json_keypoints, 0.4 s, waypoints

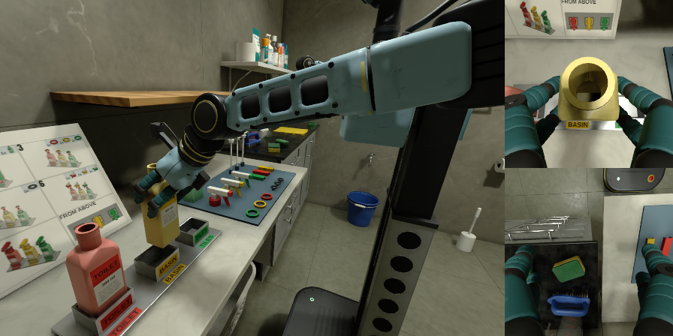R 348 -347 255, 0 0 -100, 0 100 0, 112, tips 19 -66 131, 19 66 131, -19 66 131, -19 -66 131. L 405 498 159, 64 2 -77, 3 -100 0, 50, tips 19 33 131, 19 -33 131, -19 -33 131, -19 33 131. Base. Camera 70 795 376, 39 -86 -34, -90 -43 4
{"right": {"points": [348.4, -346.8, 375.0, 348.1, -412.5, 255.0, 348.1, -280.8, 255.1], "thumb": [18.6, -65.9, 131.2], "index": [18.6, 65.7, 131.2], "middle": [-18.6, 65.7, 131.2], "ring": [-18.6, -65.7, 131.2]}, "left": {"points": [327.8, 495.7, 251.5, 405.9, 463.3, 159.5, 403.6, 532.8, 159.3], "thumb": [18.7, 32.7, 130.9], "index": [18.6, -33.1, 130.9], "middle": [-18.6, -32.8, 130.9], "ring": [-18.6, 32.9, 130.9]}, "base": [0.0, 0.0, 0.000]}

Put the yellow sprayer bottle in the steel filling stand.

{"right": {"points": [348.1, -346.8, 374.9, 347.9, -412.6, 254.9, 347.9, -280.9, 254.9]}, "left": {"points": [323.8, 520.4, 248.5, 401.9, 496.3, 156.4, 399.9, 550.9, 156.7], "thumb": [18.7, 23.8, 129.5], "index": [18.6, -18.9, 128.2], "middle": [-18.6, -18.8, 128.2], "ring": [-18.6, 18.9, 128.2]}, "base": [0.0, 0.1, 0.000]}
